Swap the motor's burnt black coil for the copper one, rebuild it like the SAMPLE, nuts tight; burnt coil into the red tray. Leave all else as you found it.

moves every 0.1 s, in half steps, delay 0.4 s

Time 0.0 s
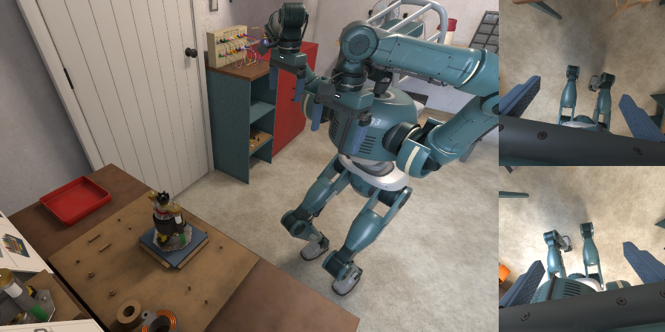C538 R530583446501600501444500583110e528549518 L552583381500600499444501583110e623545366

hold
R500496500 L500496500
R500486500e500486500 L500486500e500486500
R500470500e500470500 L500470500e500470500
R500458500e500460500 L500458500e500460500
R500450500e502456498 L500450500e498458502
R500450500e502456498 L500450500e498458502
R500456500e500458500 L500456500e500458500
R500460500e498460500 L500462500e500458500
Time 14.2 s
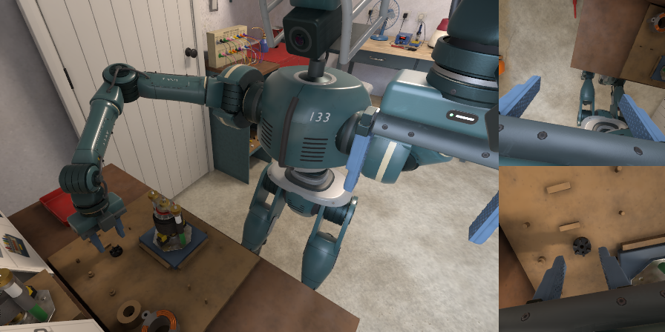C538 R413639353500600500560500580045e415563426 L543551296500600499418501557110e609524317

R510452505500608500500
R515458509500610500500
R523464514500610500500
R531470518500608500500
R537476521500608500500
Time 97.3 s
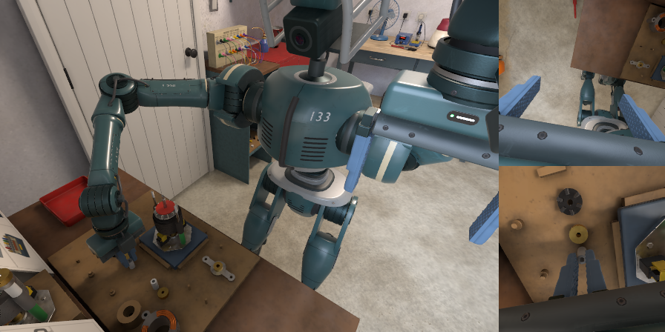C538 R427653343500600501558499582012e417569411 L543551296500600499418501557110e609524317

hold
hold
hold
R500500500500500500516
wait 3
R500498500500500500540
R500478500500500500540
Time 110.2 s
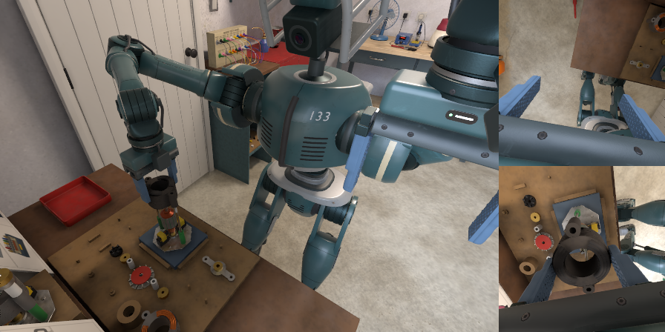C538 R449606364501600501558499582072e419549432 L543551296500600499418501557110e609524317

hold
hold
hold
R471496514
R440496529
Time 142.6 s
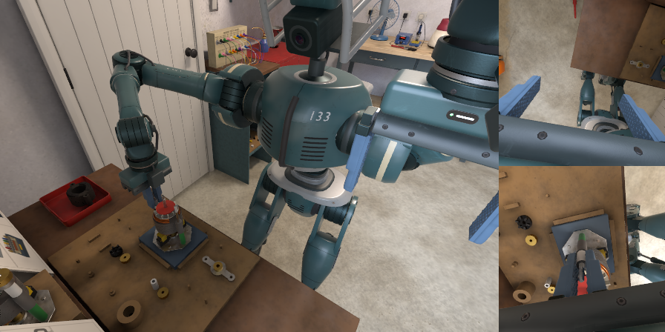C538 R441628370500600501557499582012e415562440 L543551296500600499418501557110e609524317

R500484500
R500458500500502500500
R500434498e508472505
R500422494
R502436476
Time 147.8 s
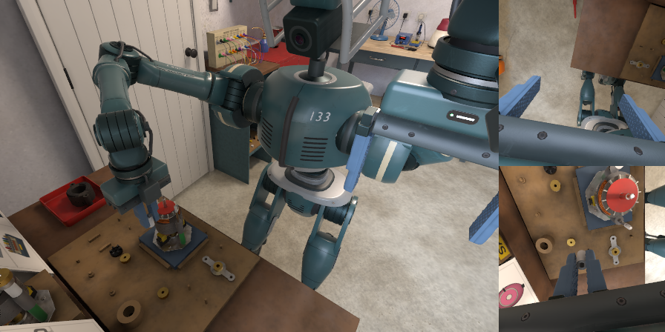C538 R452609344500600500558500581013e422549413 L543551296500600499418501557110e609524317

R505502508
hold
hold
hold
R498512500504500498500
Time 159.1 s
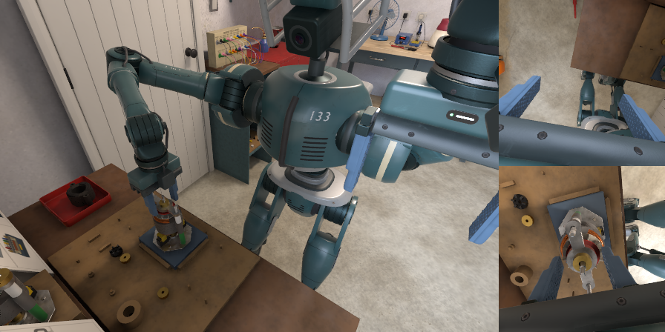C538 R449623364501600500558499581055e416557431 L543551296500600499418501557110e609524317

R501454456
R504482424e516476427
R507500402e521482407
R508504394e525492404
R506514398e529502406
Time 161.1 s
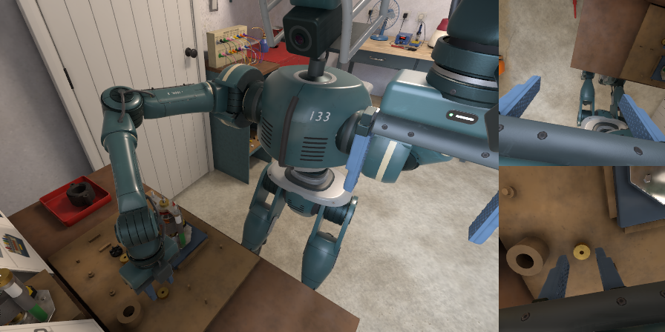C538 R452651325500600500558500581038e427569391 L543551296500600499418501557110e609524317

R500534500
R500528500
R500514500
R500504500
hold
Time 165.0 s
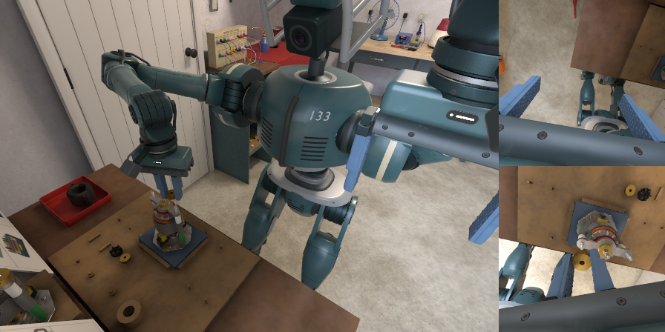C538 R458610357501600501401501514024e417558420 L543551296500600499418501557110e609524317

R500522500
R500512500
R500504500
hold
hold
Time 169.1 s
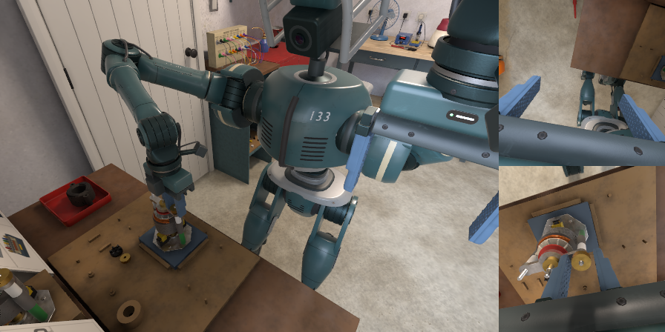C538 R458620357500600501595500467032e419552420 L543551296500600499418501557110e609524317

R500500500500380500500e496512500
R500500500500380500500
R500500500500380500500
R500500502500380500500e496514502
R500500500500380500500
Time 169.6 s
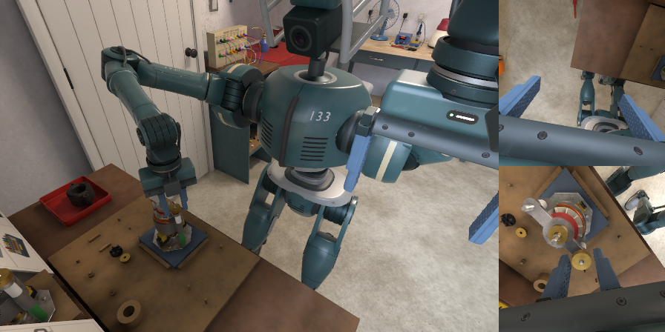C538 R458620357500600501571499571032e418555420 L543551296500600499418501557110e609524317

R500500500500380500500e498508500
R500500500500382500500
R500500500500382500500
R500500500500380500500e498512498
R498500500500380500500
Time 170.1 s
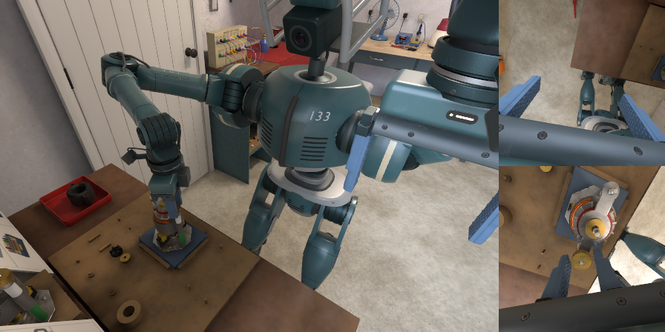C538 R458620357501600500467500595032e417559420 L543551296500600499418501557110e609524317

R500500500500380500500
R500500500500388500481e500504498
R500500500500428500500
hold
hold
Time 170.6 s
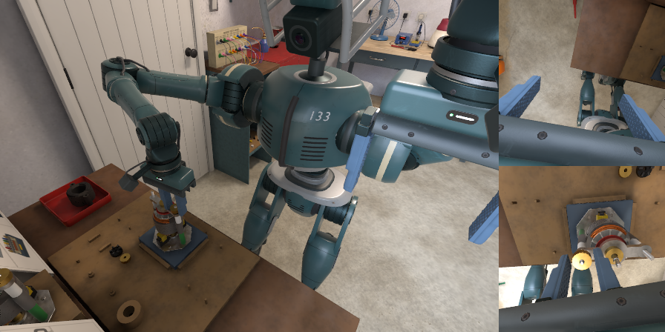C538 R458620357501600501401501513032e416563420 L543551296500600499418501557110e609524317

hold
hold
R500500500500550500500
R500500500500600500500
R500500500500618500500e504488498
R500500500502618500500
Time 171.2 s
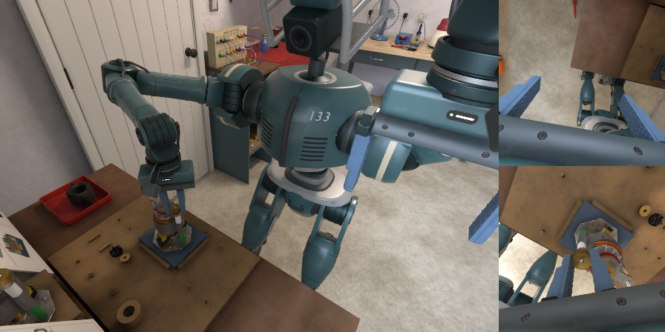C538 R458620357501600501402501481024e416562420 L543551296500600499418501557110e609524317

R500500500502620500500
R500500500500620500500e504486500
R500500500500620500500
R500500500500620500500
R500500500500620500500e504486500
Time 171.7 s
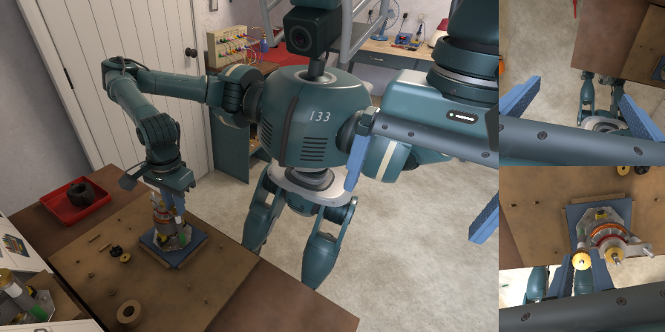C538 R458620357501600501433500574024e416560420 L543551296500600499418501557110e609524317

R500500500500620500500
R500500500500622500500
R500500500500622500500e504484500
R500500500500620498500
R500500500500620498500
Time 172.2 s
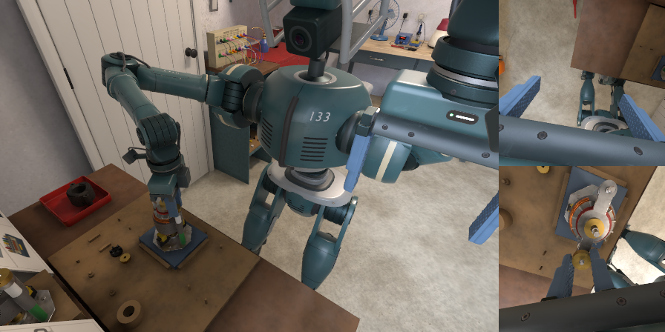C538 R458620357501600500526499596024e417557420 L543551296500600499418501557110e609524317

R500500500502620500500e506482498
R500500500502620500500
R502500500500620498500
R502500500500620498500e506482500
R502500500500620498500
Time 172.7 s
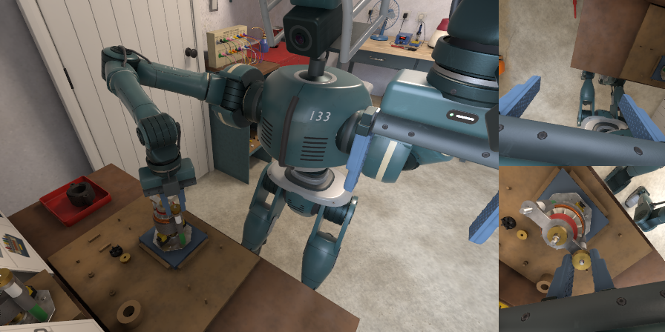C538 R458620357500600500598499518024e419553420 L543551296500600499418501557110e609524317

R502500500500620500500
R502500500500620498500e508480503
R502500500500620498500
R502500500500620500500
R502498500500604500510
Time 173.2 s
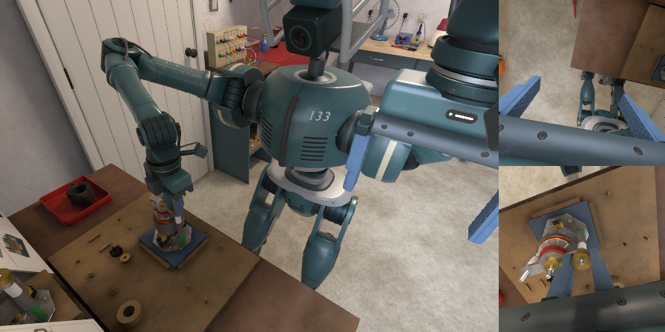C538 R458620357500600501550501413024e420548420 L543551296500600499418501557110e609524317

R502498500500522500509
R502500500500432500500e496508500
R500502500500388500500
R498500500500380500500
R498500500500380500500
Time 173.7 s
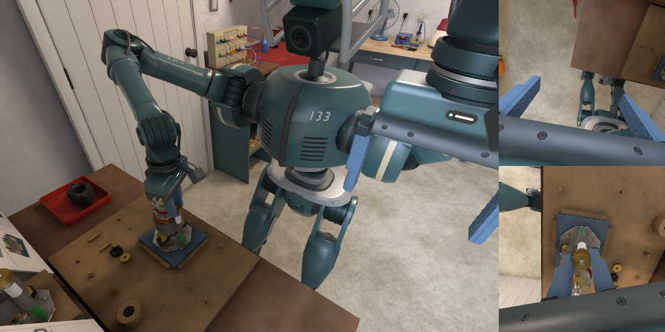C538 R458620357501600501471501404033e422545420 L543551296500600499418501557110e609524317

R500500500500380500500e494516500
R500500500500380500500
R500500500498380500500
R500500500498380500500e496514500
R500500500500380500500
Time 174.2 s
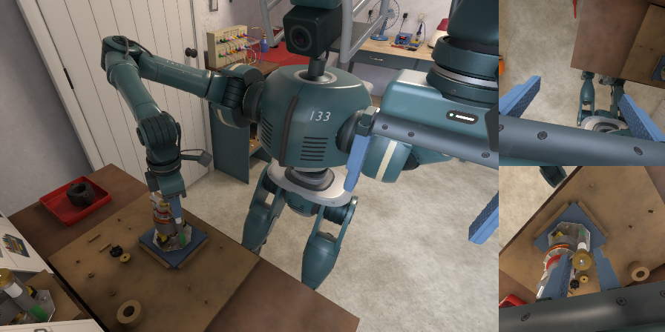C538 R458620357501600501571500429033e420550420 L543551296500600499418501557110e609524317

R500500500500380500500
R500500500500380500500
R498500500500380500500e496510502
R500500500500380500500
R500500500500380500500
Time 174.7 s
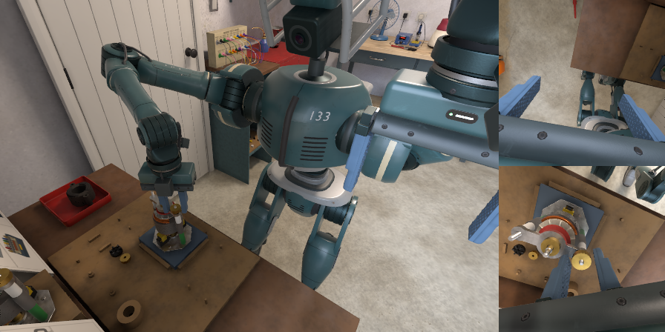C538 R458620357501600501598499522033e418554420 L543551296500600499418501557110e609524317

R500500500500380500500
R500500500500380500500e498508500
R500500500500380500500
R500500500500380500500
R498500500500382500500e498508500
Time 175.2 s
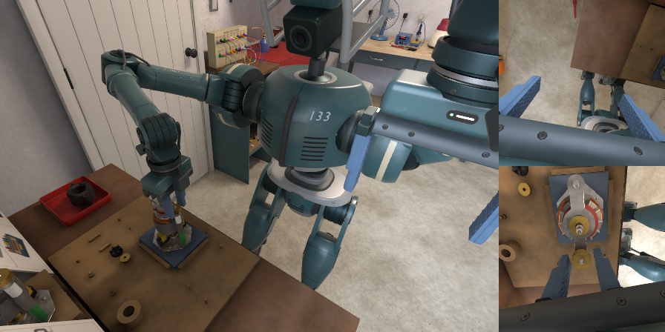C538 R458620357501600501523499597033e417558420 L543551296500600499418501557110e609524317

R500500500500380500500
R500500500500380500500
R500502500500380500500
R500500500500388500481e498508500
R500500500500430500500
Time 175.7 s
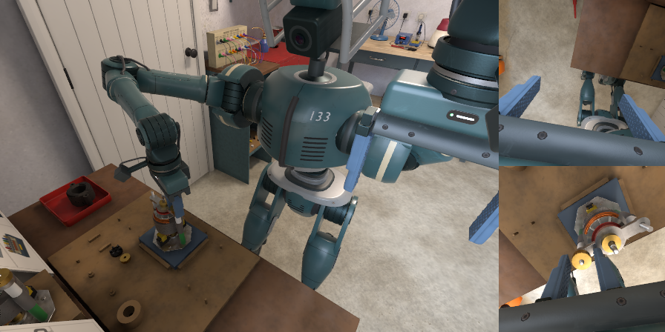C538 R458620357501600501416500554033e416561420 L543551296500600499418501557110e609524317

R500500500500474500500
hold
hold
hold
R500500500500550500500
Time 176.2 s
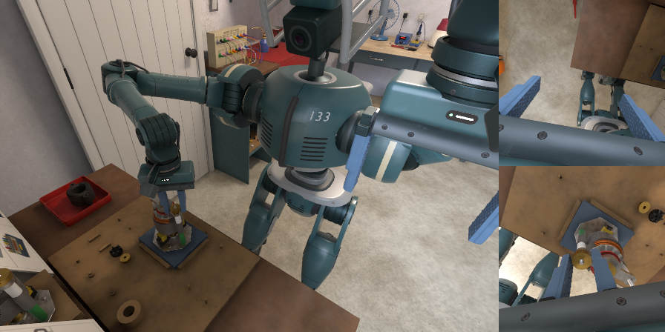C538 R458620357501600501402501481024e416563420 L543551296500600499418501557110e609524317

R500500500500600500500e502490500
R500500500500618500500
R500500500500620500500
R500500500500620500500e504486500
R500500500500620500500
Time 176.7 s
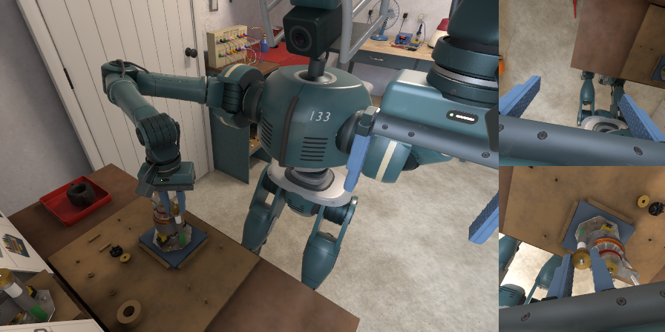C538 R458620357501600501401501517024e416562420 L543551296500600499418501557110e609524317

R500500500502620500500
R500500500502620500500e504484498
R500500500500620500500
R500500500500620500500
R500500500500620500500e504486500
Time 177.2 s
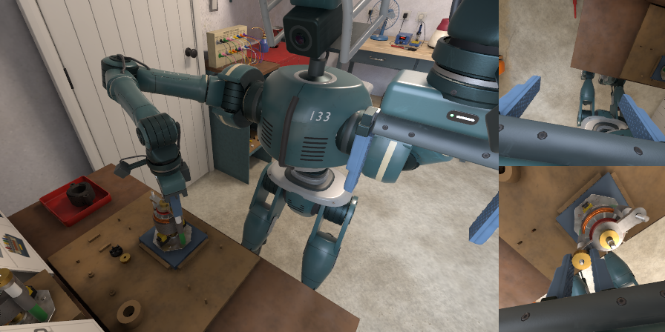C538 R458620357501600501472500596024e417559420 L543551296500600499418501557110e609524317

R500500500500620500500
R500500500500622498500
R500500500500620498500e506484500
R500500500500620498500
R502500500500620498500
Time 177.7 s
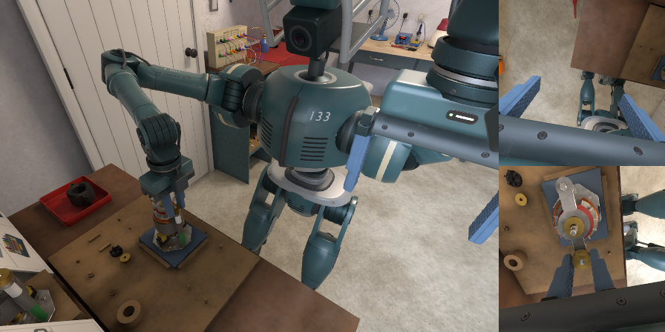C538 R458620357500600500574499568024e418555420 L543551296500600499418501557110e609524317

R502500500500620498500e506484498
R502500500500620498500
R502500500500620498500
R502500500500620498500e508482501
R502500500500620498500
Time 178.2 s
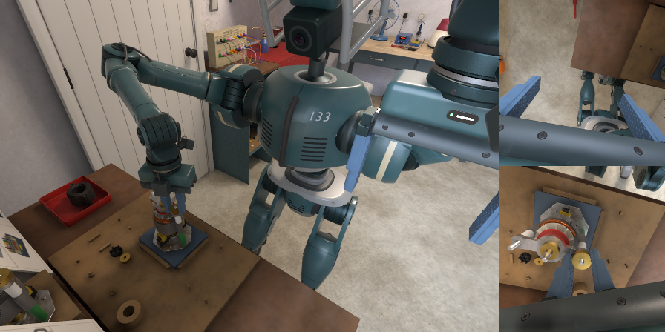C538 R458620357500600500588500453024e419551420 L543551296500600499418501557110e609524317

R502500500500620498500
R502500500500620498500e508480501
R502500500500604498510
R502500500500522498508
R502500500500432500500
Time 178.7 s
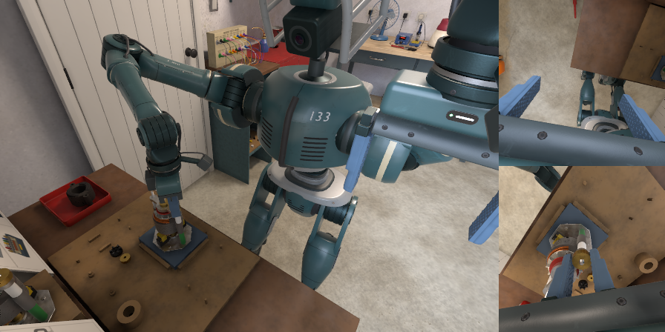C538 R458620357500600501496501400024e421547420 L543551296500600499418501557110e609524317

R500500500498388500500
R500500500500380500500e492518501
R498500500500380500500
R500500500500380500500
R500500500498380500500e494514502
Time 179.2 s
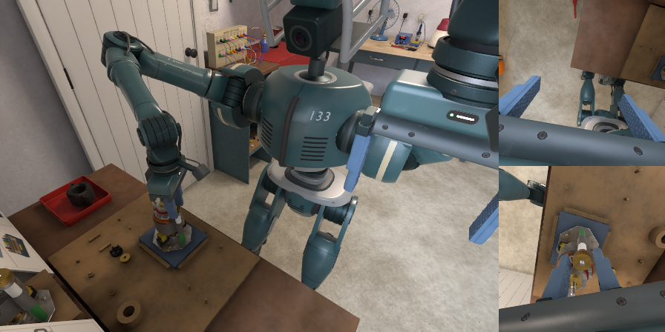C538 R458620357501600501511501401032e421547420 L543551296500600499418501557110e609524317

R498500500500380500500
R500500500500380500500
R500502500500380500500
R500502500500380500500e496512502
R500500500500380500500
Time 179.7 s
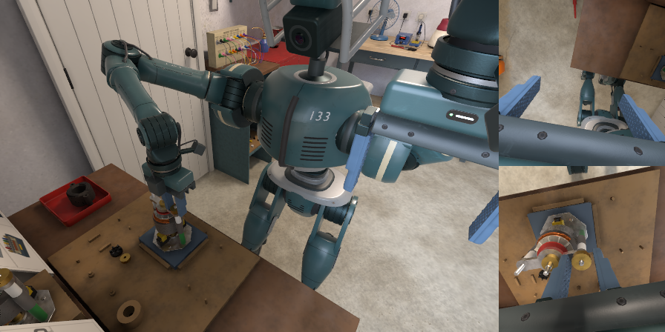C538 R458620357501600501597500477032e419551420 L543551296500600499418501557110e609524317

R500498500500380500500
R500500500500380500500e496512500
R500500500500380498500
R500500500500380500500
R498500500500380500500e498510498
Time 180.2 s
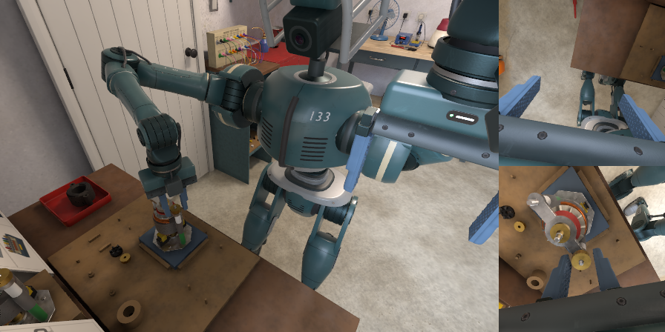C538 R458620357500600501563499578032e418556420 L543551296500600499418501557110e609524317

R500502500500380500500
R500500500500380500500
R500500500500380500500e498508500
R500500500500380500500
R500500500500380500500
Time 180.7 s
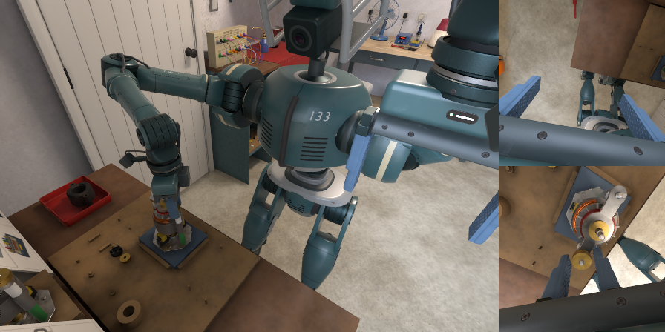C538 R458621357501600501468499595032e417559420 L543551296500600499418501557110e609524317

R500500500500380500500
R500500500500390500481e498506500
R500500500500430500500
R500500500500474500500
hold
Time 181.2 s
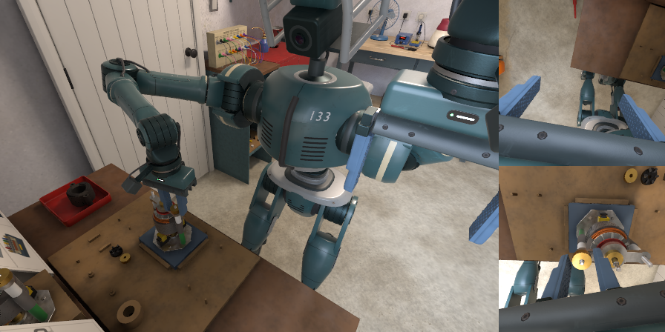C538 R458620357501600501400501503032e416563420 L543551296500600499418501557110e609524317

hold
hold
R500500500500550500500
R500500500500600500500
R500500500500618500500e504488498
R500500500500618500500
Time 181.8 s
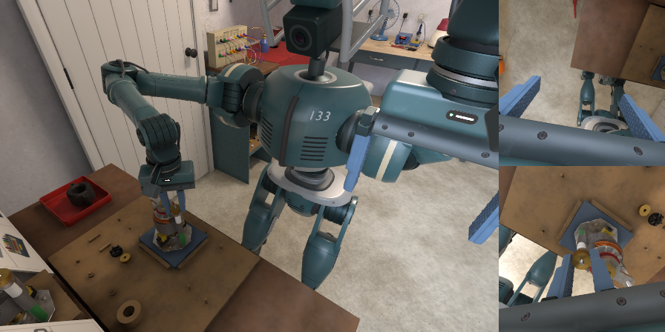C538 R458620357501600501402501482024e416563420 L543551296500600499418501557110e609524317

R500500500500620500500
R500500500500620500500e504486500
R500500500500620500500
R500500500500620500500
R500500500500620500500e504484500
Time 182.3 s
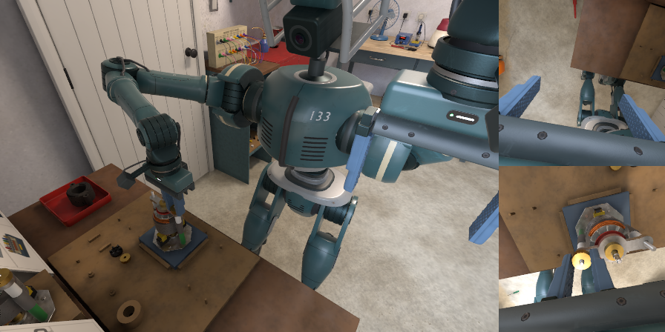C538 R458621357501600501433500574024e416561420 L543551296500600499418501557110e609524317

R500500500500620500500
R500500500500620500500
R500500500500620500500e504486500
R500500500500620500500
R500500500500620500500
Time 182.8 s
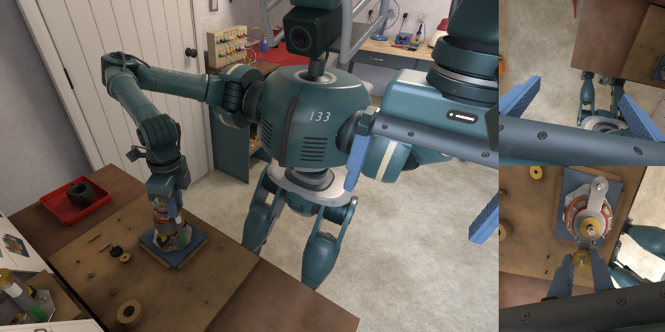C538 R458621357501600501538499593024e417557420 L543551296500600499418501557110e609524317

R500500500500620500500e506484498
R500500500500620500500
R502500500500620500500
R502500500500620500500e506482500
R502500500500620500500
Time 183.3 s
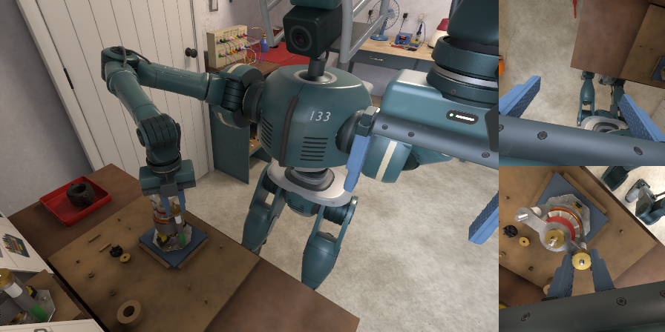C538 R458621357501600501600499507024e418553420 L543551296500600499418501557110e609524317

R502500500500620500500e508480501
R502500500500620500500
R502500500500620500500
R502500500500620500500e510478499
R502500500500602500510
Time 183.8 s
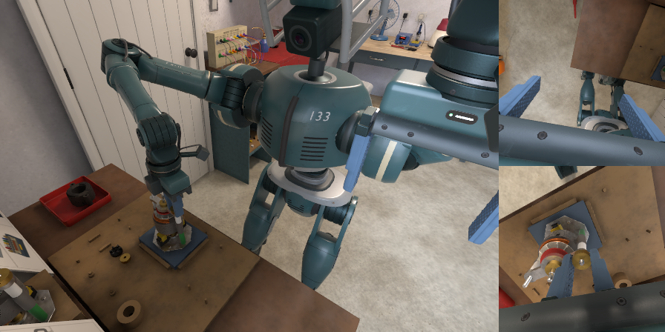C538 R458621357500600501550500413024e420549420 L543551296500600499418501557110e609524317

R502500500500520500509
R502500500500432500500
R500500500500390500500
R498500500500380500500e492516501
R498500500500380500500
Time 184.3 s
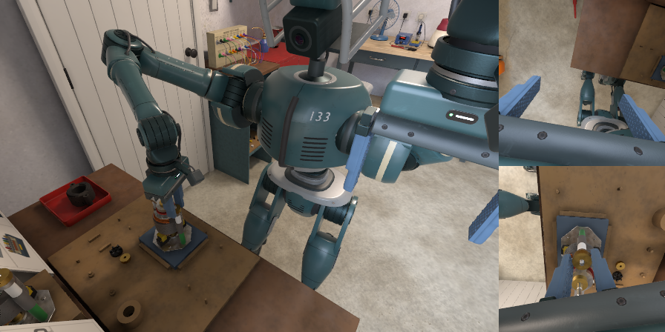C538 R458621357500600501480501402033e422545420 L543551296500600499418501557110e609524317

R500500500500380500500
R500500500500380500500e494516500
R500500500498380500500
R500500500500380500500
R500500500500380500500e496514498
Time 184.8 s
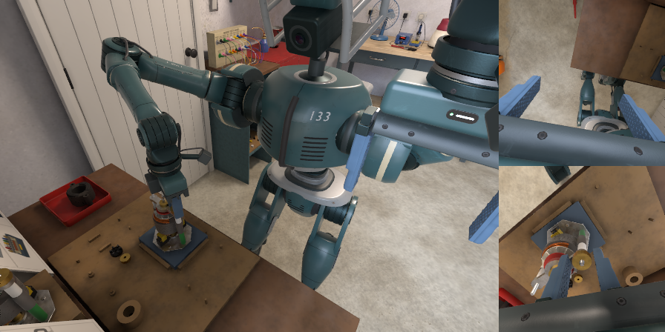C538 R458621357501600501571500429033e420550420 L543551296500600499418501557110e609524317

R500500498500380500500
R500500500500380500500
R500500500500380500500e496512502
R500500500500380498500
R500500500500380500500
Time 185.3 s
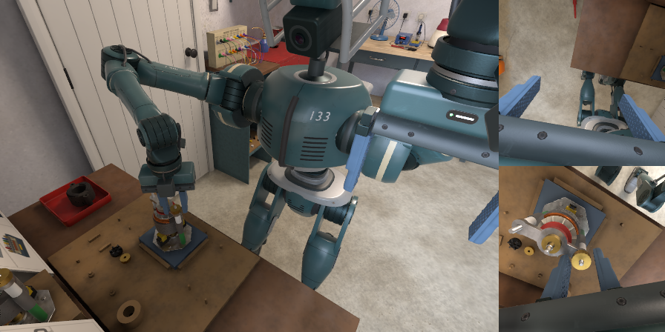C538 R458621357500600501594499533033e418554420 L543551296500600499418501557110e609524317

R498502500500380500500e496512500
R500500500500380500500
R500500500500380500500
R500500500500380500500e498510500
R500500500500380500500
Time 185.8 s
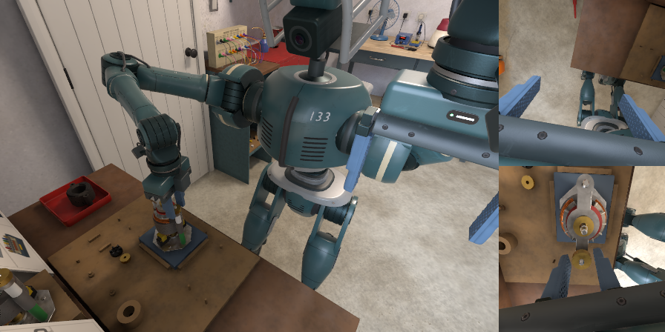C538 R458621357501600501512499599033e417558420 L543551296500600499418501557110e609524317

R500500500500380500500
R500500500500380500500e498508500
R500500500500380500500
R500500500500388500481
R500502500500430500500
